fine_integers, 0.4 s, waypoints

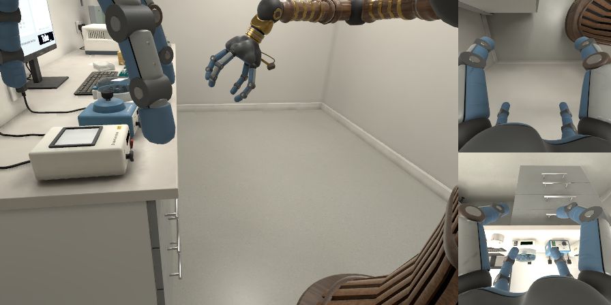R 708 -36 383, 35 37 -86, -8 93 37, 130, tips 0 -79 179, 71 0 179, 0 71 179, -71 0 179. L 353 670 568, 0 0 -100, 0 -100 0, 195, tips 0 110 179, 110 0 179, 0 -110 179, -110 0 179. Camera 94 798 640, 51 -74 -45, -81 -58 3
70801,-3576,38322,-94,27181,5431,13047,0,-7946,17924,7055,3,17921,-1,7060,17921,-7068,3,17919,35321,66994,56806,31400,6,-25,19540,0,10979,17881,10987,-1,17877,0,-10987,17877,-10987,1,17877

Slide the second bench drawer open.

68581,774,29175,-132,24921,7388,10201,0,-6276,17923,5760,2,17926,-1,5764,17926,-5770,3,17924,35343,67008,56780,31403,9,-22,19540,0,10979,17881,10986,0,17877,0,-10987,17877,-10987,1,17877
